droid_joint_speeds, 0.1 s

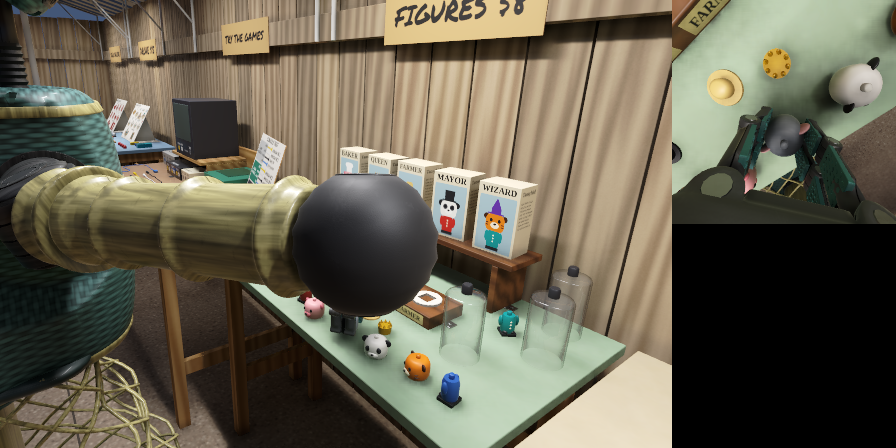R joints 113 67 58 131 89 76 112, 546 -297 32, 0 1 -100, -77 -63 -1, 42. Torso joints 542. Base. Camera 94 -955 505, 51 80 -32, 85 -53 2

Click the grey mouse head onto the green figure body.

[0.18, -0.14, 0.13, -0.16, 0.31, 0.14, -0.08, 0.72, -0.001, 0.000, 0.000, 0.00]
